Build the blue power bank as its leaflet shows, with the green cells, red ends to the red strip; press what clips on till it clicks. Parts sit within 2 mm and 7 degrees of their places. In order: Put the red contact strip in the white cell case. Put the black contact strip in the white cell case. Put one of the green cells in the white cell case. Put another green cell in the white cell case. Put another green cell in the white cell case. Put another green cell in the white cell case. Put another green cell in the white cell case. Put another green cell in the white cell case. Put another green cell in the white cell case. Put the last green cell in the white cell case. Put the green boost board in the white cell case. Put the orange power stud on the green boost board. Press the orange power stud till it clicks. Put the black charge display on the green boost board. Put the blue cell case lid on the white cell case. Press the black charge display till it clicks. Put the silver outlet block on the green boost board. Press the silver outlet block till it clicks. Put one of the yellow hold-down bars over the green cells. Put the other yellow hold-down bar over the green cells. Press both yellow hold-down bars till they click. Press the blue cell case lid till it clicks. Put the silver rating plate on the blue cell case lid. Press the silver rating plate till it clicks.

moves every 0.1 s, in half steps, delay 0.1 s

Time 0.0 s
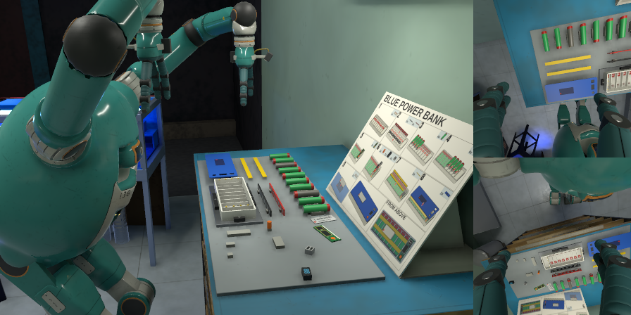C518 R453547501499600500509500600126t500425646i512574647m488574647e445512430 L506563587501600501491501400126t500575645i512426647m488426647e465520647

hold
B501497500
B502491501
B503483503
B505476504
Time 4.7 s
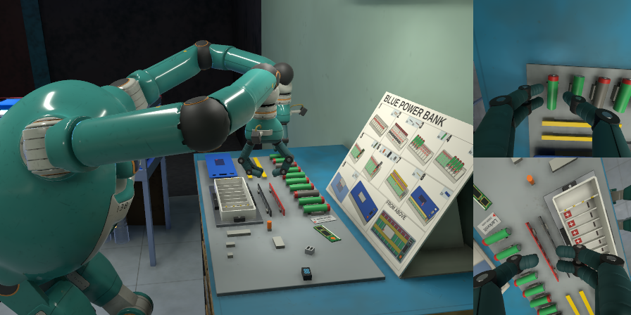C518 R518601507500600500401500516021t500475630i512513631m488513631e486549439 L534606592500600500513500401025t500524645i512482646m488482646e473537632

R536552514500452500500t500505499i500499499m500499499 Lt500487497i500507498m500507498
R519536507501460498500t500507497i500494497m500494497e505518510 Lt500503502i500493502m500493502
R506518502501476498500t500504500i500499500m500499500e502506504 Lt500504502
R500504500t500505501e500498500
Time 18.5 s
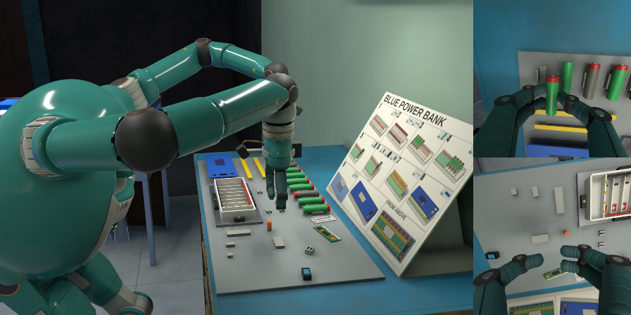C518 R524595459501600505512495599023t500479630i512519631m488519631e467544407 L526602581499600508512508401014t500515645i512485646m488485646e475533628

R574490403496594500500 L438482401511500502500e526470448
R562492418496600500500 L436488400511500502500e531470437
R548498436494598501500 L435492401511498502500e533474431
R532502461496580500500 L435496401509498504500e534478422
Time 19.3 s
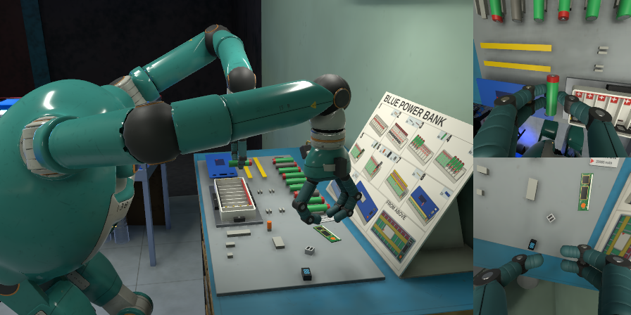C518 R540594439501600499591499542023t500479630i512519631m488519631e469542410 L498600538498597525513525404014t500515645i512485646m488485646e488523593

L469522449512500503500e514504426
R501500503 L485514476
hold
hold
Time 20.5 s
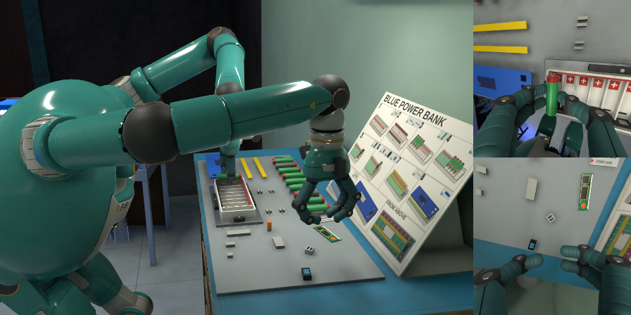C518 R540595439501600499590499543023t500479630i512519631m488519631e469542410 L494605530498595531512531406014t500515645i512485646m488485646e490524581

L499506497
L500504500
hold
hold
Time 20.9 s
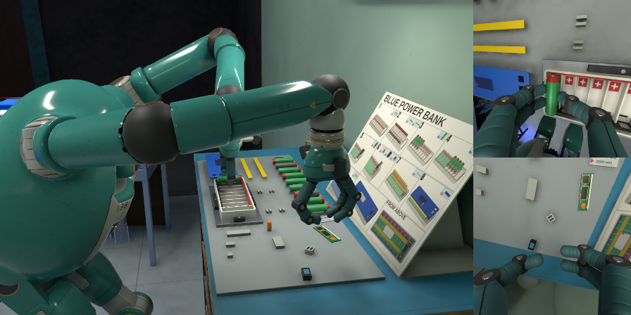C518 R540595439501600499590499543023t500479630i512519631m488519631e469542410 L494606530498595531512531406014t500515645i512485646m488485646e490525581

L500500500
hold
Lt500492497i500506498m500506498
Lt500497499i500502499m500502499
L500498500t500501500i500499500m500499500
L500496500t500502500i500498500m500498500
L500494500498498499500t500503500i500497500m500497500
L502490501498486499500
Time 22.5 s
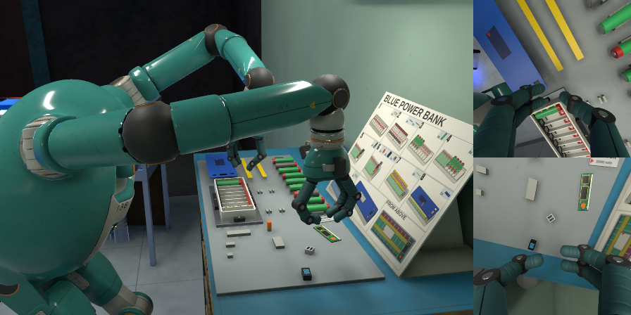C518 R540595439501600499590499543023t500479630i512519631m488519631e469543410 L507600546482598507594520473022t500520645i512481646m488481646e483523606

L569504589502396489500e469502563
L567506588505396489500e472504551
L565508584506394490500e477500535
L560510577508394491500e485510531
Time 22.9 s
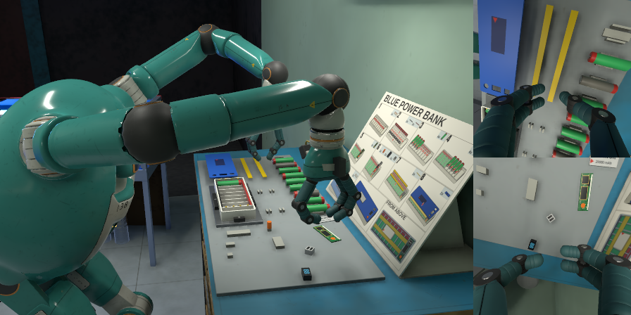C518 R540595439501600499590499543023t500479630i512519631m488519631e469543410 L522602565489599496586512550022t500520645i512481646m488481646e477523618

L554510568510396492500e492514523
L543516556510396495500e497510512
L532514542512398496500e504512505
L520512525511416498500
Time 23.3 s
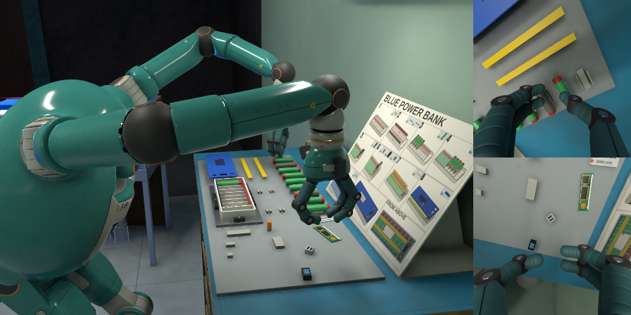C518 R540594439501600499590499543023t500479630i512519631m488519631e469542410 L533604579497600497525504597022t500520645i512481646m488481646e476526621

L508510510507438500500
L502504501503468499500
L501500498501490498500
hold
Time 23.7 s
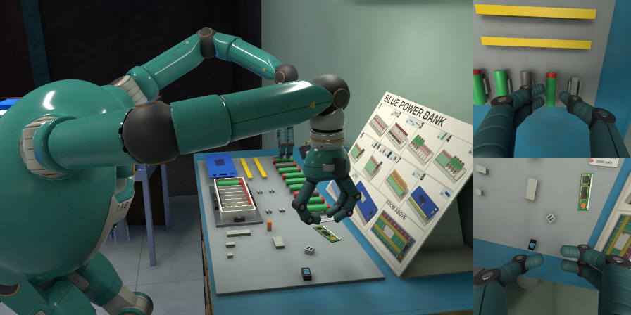C518 R540595439501600499590499543023t500479630i512519631m488519631e469543410 L535606581498600501488499599022t500520645i512481646m488481646e477526620

hold
L497512498t500502500i500498500m500498500
L495522497499500497500
L497524498
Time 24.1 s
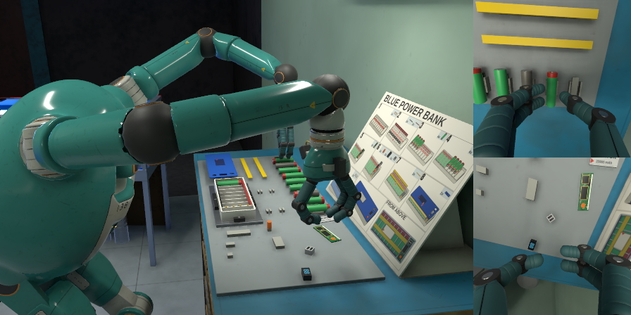C518 R540595439501600499590499543023t500479630i512519631m488519631e469543410 L535607581499600501487499599024t500521646i512480646m488480646e477527621

L500518500
L500512500
hold
hold
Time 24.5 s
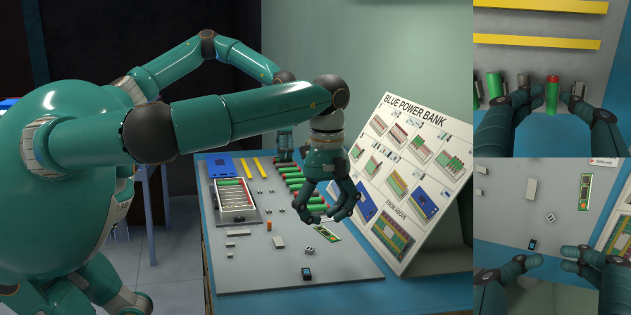C518 R540595439501600499590499543023t500479630i512519631m488519631e469543410 L535611580500600501487499599026t500522646i512479647m488479646e478527621

hold
Lt500495500i500505500m500505500
hold
Lt500495500i500505500
L501500503501500498500t500495500i500505500m500505500
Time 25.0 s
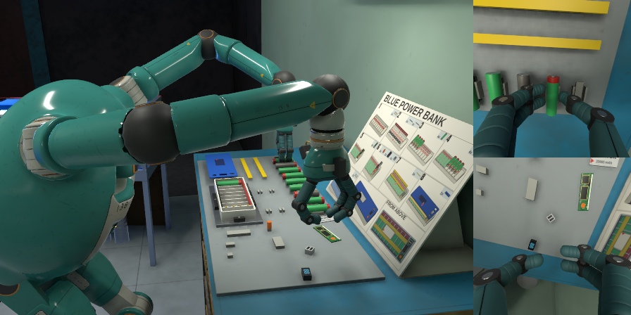C518 R540595439501600499590499543023t500479630i512519631m488519631e469543410 L535611580500600501487499599017t500518646i512483647m488483647e478527621

Lt500499500i500505500m500505500
L500500500t500498499i500501499m500501499
Lt500494497i500504498m500504498
Lt500489496i500506497m500506497
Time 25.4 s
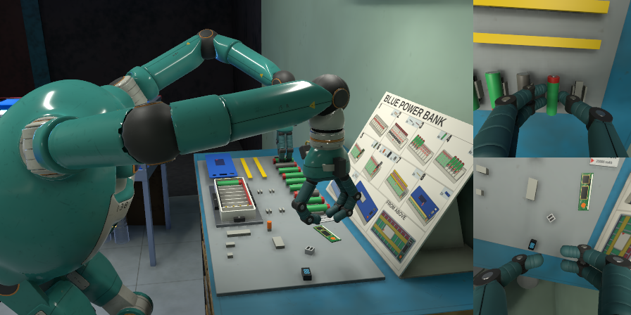C518 R540595439501600499590499543023t500479630i512519631m488519631e469543410 L535611580501600501487499599015t500517646i512484647m488484646e478527621

L498494499499510502500t500489495i500508497m500508497
L499482497497528501500t500490496
L493474488496552500500i500508497
L481470474493582500500
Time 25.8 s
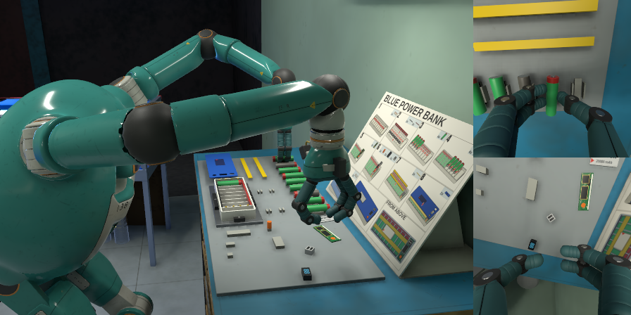C518 R540595439501600499590499543023t500479630i512519631m488519631e469543410 L534607579500600499508501600014t500515645i512485646m488485646e477527622

L469470456492600502500e495496504
L459474442491604503500e502494494
L450478425491606506500e512496481
L444484417493606507500e519496470
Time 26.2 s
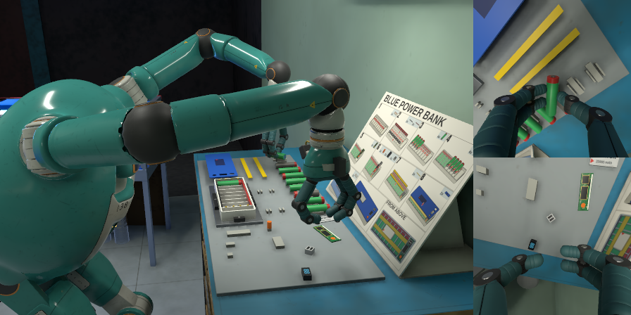C518 R540595439501600499590499543023t500479630i512519631m488519631e469542410 L525602567494600495575508565014t500515645i512485646m488485646e477527621

L440486409495606508500
L435490406496606509500
L433494405499606509500
L435498406499604509500e535498423
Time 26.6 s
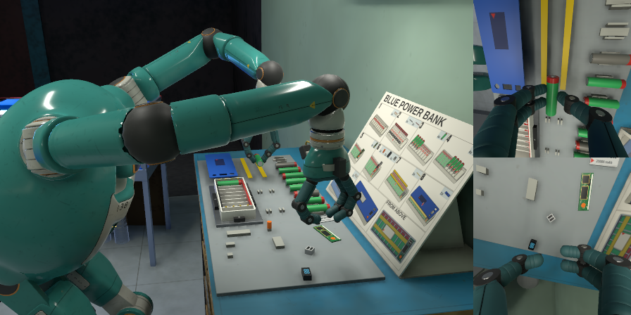C518 R540595439501600499590499543023t500479630i512519631m488519631e469542410 L511599547486599501599515491014t500515645i512485646m488485646e484526609

L439502411502604508500e532498416
L443504418503604507500e528500411
L452510431505604508500e525506414
L461514446506606506500e519510422
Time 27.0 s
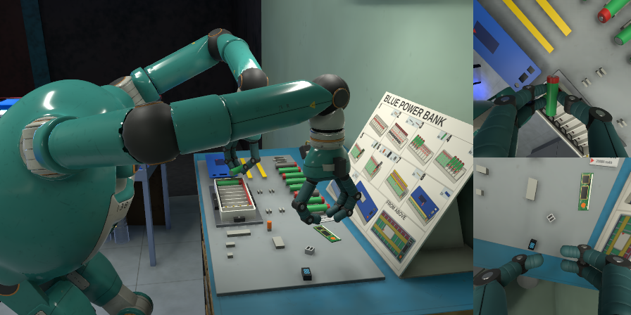C518 R540594439501600499590499543023t500479630i512519631m488519631e469542410 L498601528487597519554522419014t500515645i512485646m488485646e490526590

L472514463505594503500e512510441
L484512480503572502500e507508464
L494512494502544501500
L499514497500518500500
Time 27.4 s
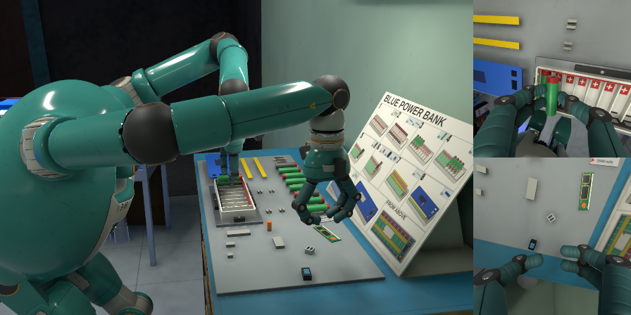C518 R540594439501600499590499543023t500479630i512519631m488519631e469542410 L495603524496597525513526404014t500515645i512485646m488485646e492528581

L500516500500504500500
L500514500
L500510500
hold
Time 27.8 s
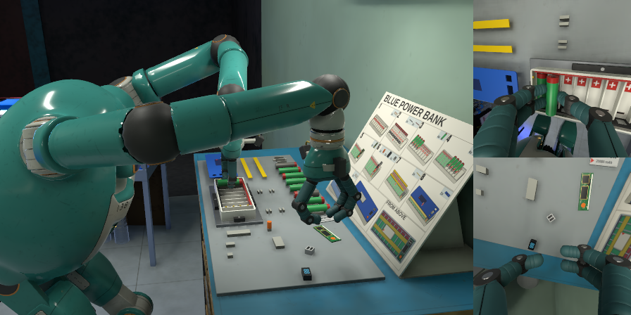C518 R540595439501600499590499543023t500479630i512519631m488519631e469542410 L495606524497597526511526404014t500515645i512485646m488485646e493530581

hold
hold
L500498500t500495499i500504499m500504499
Lt500499500i500501500m500501500
L500496500t500501500i500498500m500498500
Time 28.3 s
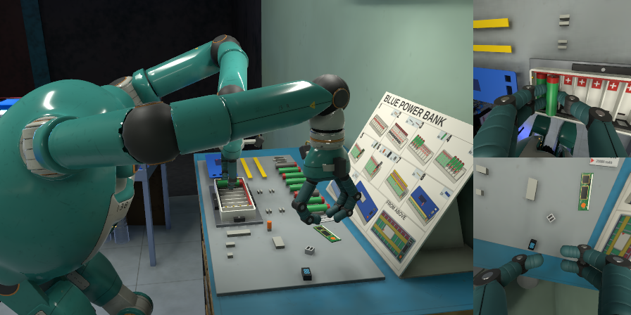C518 R540595439501600499590499543023t500479630i512519631m488519631e469542410 L495606524497597526512526404015t500516646i512485646m488485646e493530581

L502494501t500502500i500497500m500497500
L512482510496500500500
L528472523491500499500t500502500
L560476548488500497500t500502500i500499500
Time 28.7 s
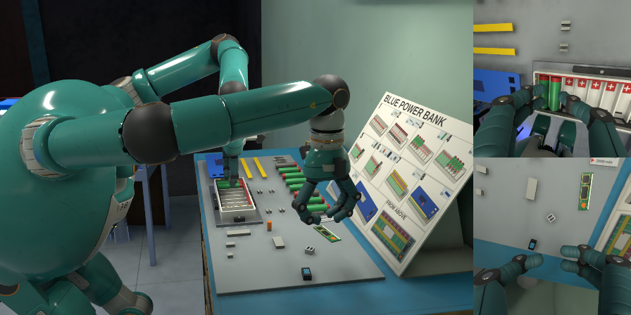C518 R540595439501600499590499543023t500479630i512519631m488519631e469542410 L498603527497597522512523403019t500518646i512482646m488482646e492529585

L589486572485500497500i500499500m500499500
L604496583485500497500
L604504583488500497500t500501500e486518570
L602510582488502497500e488520556
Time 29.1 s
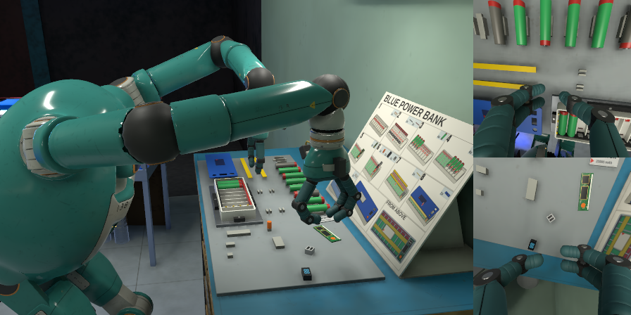C518 R540594439501600499590499543023t500479630i512519631m488519631e469542410 L522601545499599511512511401022t500520646i512481646m488481646e489532603

L598514580488502497500
L579520565488500497500
L555520545488500497500
L526512522492500497500
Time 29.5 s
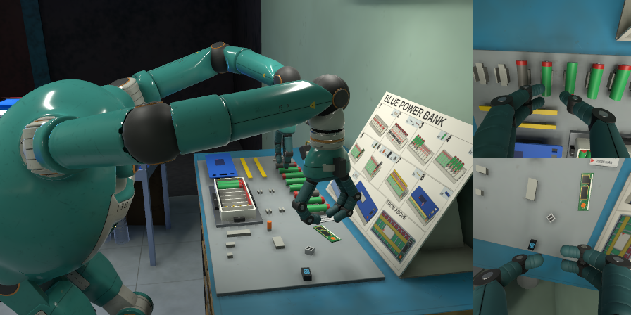C518 R540595439501600499590499543023t500479630i512519631m488519631e469542410 L537605558500600502512502401022t500520646i512481646m488481647e488538611

L507504507497500498500
hold
hold
L500508500t500502500i500498500m500498500
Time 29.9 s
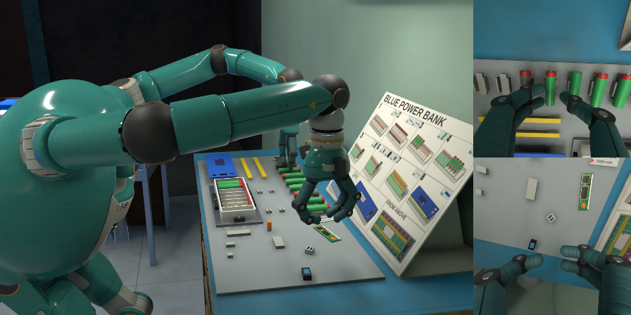C518 R540595439501600499590499543023t500479630i512519631m488519631e469542410 L537605558500600501511501401022t500520646i512481646m488481647e488539613

L502514501500498500500
L502518504
L502516504
L501514503
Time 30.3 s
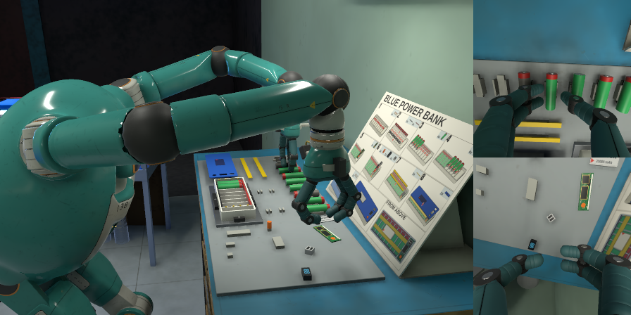C518 R540595439501600499590499543023t500479630i512519631m488519631e469542410 L538609559500600501512501401026t500522646i512479647m488479647e488540613

L500512500
L500508500
hold
hold
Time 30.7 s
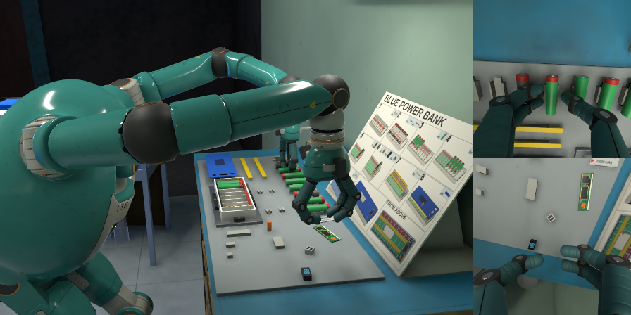C518 R540595439501600499590499543023t500479630i512519631m488519631e469542410 L538611559500600501512501401026t500522646i512479647m488479647e488541613

hold
Lt500495500i500505500m500505500
hold
Lt500495500i500505500m500505500
Lt500495500i500505500m500505500
Lt500495500i500501500m500502500
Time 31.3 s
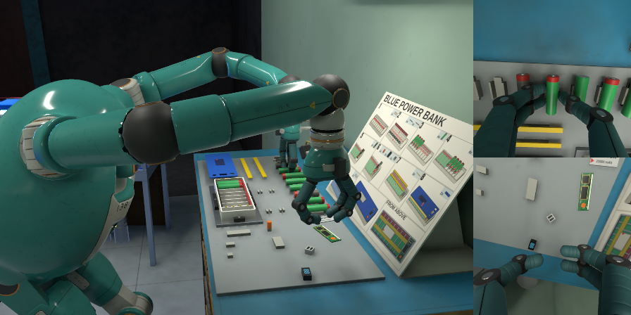C518 R540595439501600499590499543023t500479630i512519631m488519631e469542410 L538610559500600501512501401017t500517646i512483647m488483647e488541613

Lt500498499i500502499m500502499
Lt500494497i500505498m500505498
Lt500494497i500506498m500506498
L496490495503500499500t500492497i500507498m500507498
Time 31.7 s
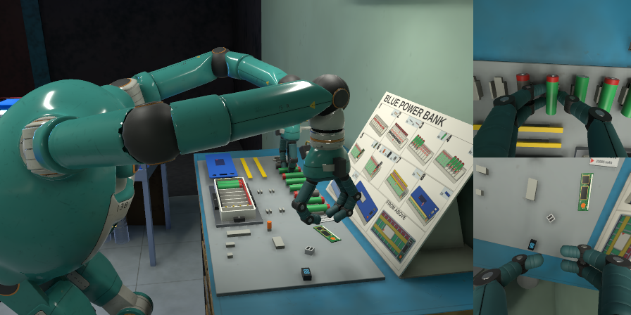C518 R540595439501600499590499543023t500479630i512519631m488519631e469542410 L537610559500600501512501401014t500515645i512484647m488484647e488541613

L487472487507500500500t500492497i500508498m500508498
L467458467511500502500t500491496i500508497m500508497
L441456443512500503500t500490496i500508497m500508497e504464464
L424464425513500501500e504458453
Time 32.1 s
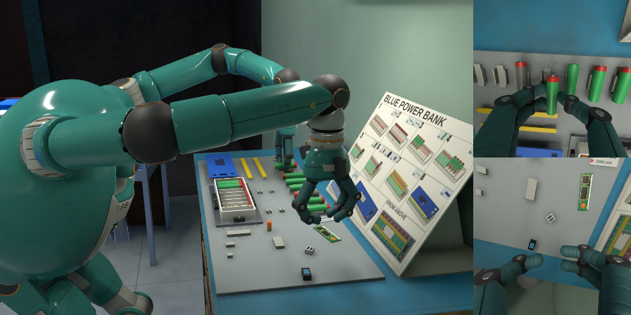C518 R540595439501600499590499543023t500479630i512519631m488519631e469542410 L530603552500600508512507401014t500515645i512485646m488485646e489536608

L418474421513500501500
L416480420511500502500
L416484420511500502500
L416494420512500503500
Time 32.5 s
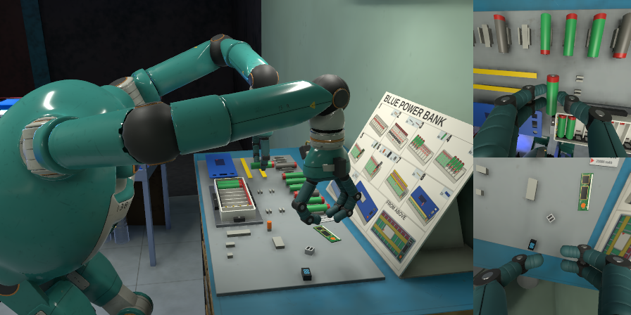C518 R540595439501600499590499543023t500479630i512519631m488519631e469543410 L512598534500599517512517402014t500515645i512485646m488485646e490529595

L416504420512500503500
L427516432512500503500
L450526451512500503500e503500428
L474530474508498503500
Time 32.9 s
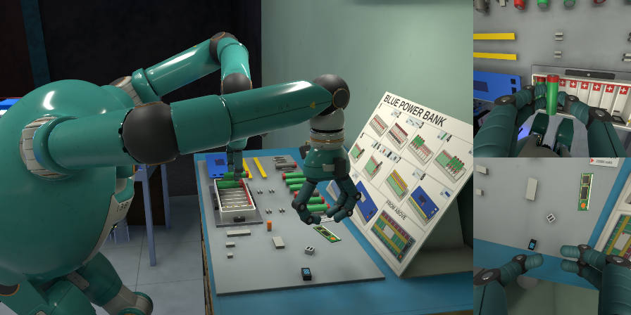C518 R540595439501600499590499543023t500479630i512519631m488519631e469543410 L497601520498596526512526404013t500515645i512485646m488485646e492528577

L490524489
L498518499500500500500
L500514500
L500510500
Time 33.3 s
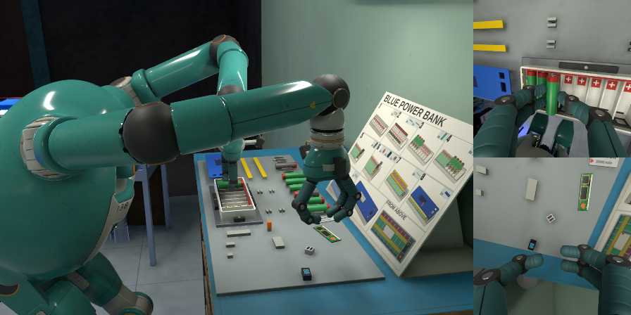C518 R540594439501600499590499543023t500479630i512519631m488519631e469543410 L496606519498596528512528405013t500515645i512485646m488485646e492530574

hold
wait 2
L500498500t500495498i500504499m500504499
Lt500501500i500501500m500501500
L500496500t500502500i500498500m500498500
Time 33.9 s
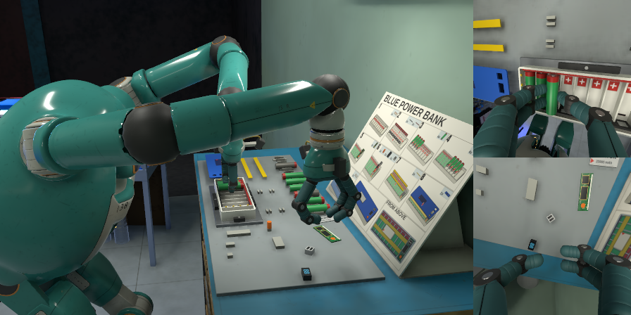C518 R540595439501600499590499543023t500479630i512519631m488519631e469543410 L496606519498596527512528405015t500516645i512485647m488485647e493530574

L500494500500498500500t500502500i500497500m500497500
L502488501500484500500t500502500i500497500m500497500
L505484503498466499500
L515482510496436500500t500502500
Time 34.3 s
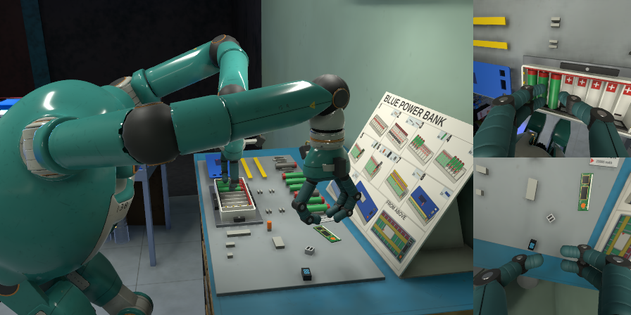C518 R540595439501600499590499543023t500479630i512519631m488519631e469543410 L496604519495596526524527407020t500519646i512482647m488482647e492529575

L529484518492408497500i500499500m500499500
L542488527493394496500e493488552
L553490536497392493500
L561492542498394492500
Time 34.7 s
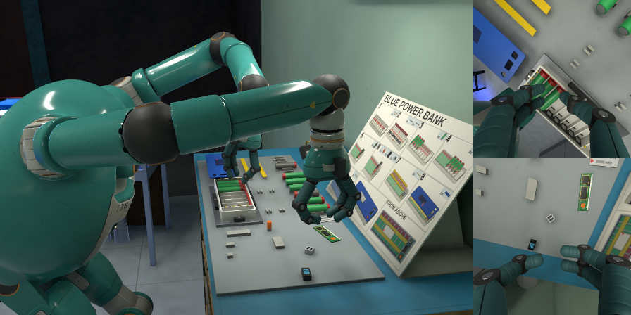C518 R540594439501600499590499543023t500479630i512519631m488519631e469542410 L504601524483598512582521447022t500520646i512481647m488481647e491527586

L568498546498394492500
L571502548499394490500
L572504551502394489500e485488538
L573504549504394491500
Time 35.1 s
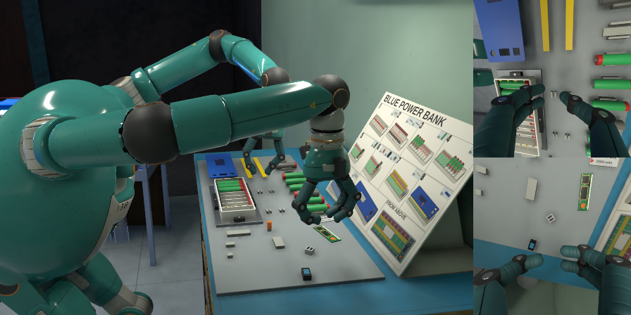C518 R540595439501600499590499543023t500479630i512519631m488519631e469542410 L519601535487599498596514523022t500520646i512481647m488481647e488526597

L570506547505394492500
L565510544509394494500
L557512537509394494500
L545512529510394495500
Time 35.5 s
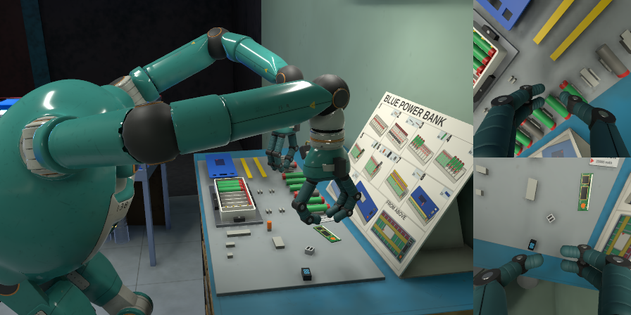C518 R540595439501600499590499543023t500479630i512519631m488519631e469542410 L534603544495600495551507586022t500520646i512481647m488481647e487525599

L535512523511398498500e499486476
L520512513508416498500
L508508505506440499500
L503504502504468500500
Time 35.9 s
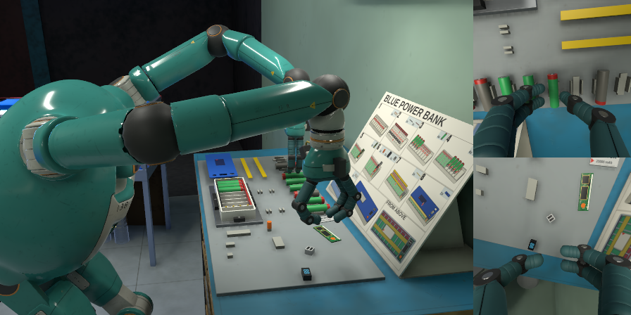C518 R540595439501600499590499543023t500479630i512519631m488519631e469543410 L539605547498600500487500599022t500520646i512481647m488481647e487523594

hold
hold
hold
L497512501499502497500t500502500i500498500m500498500
